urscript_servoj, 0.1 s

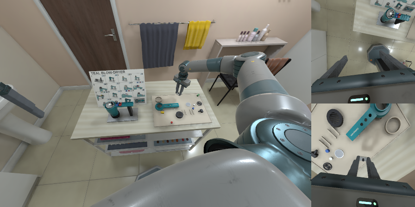R joints 80 55 -107 79 -91 64 -84, 626 -477 913, 0 0 -100, 94 33 0, 28. L joints -26 130 33 123 121 -71 49, 463 327 1275, 0 0 -100, 0 -100 0, 128. Torso joints 863. Base. Head -24 52. Camera 124 -32 1581, 56 -25 -79, -40 -91 0
servoj([1.3995, 0.9651, -1.8736, 1.3837, -1.5930, 1.1135, -1.4685]) # right
rq_move(200) # right
servoj([-0.4591, 2.2754, 0.5766, 2.1525, 2.1076, -1.2450, 0.8536]) # left
rq_move(0) # left
set_torso([0.863])
set_base([0.000, 0.000, 0.0000])
set_head([-0.4161, 0.9053])

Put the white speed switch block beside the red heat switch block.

servoj([1.4457, 0.9230, -1.8671, 1.5035, -1.6287, 1.1687, -1.2159]) # right
rq_move(254) # right
servoj([-0.4597, 2.2756, 0.5769, 2.1507, 2.1082, -1.2455, 0.8522]) # left
set_base([0.000, 0.000, -0.0002])
